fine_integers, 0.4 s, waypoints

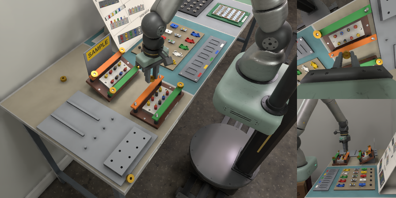R 354 287 106, 1 0 -100, 33 94 1, 24. Base. Camera 18 841 755, 34 -54 -77, -84 -55 2
35423,28659,10564,5237,30908,72,2448,0,0,0

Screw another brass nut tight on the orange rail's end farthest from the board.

35441,22420,9805,-2441,31315,49,1952,2,20,0
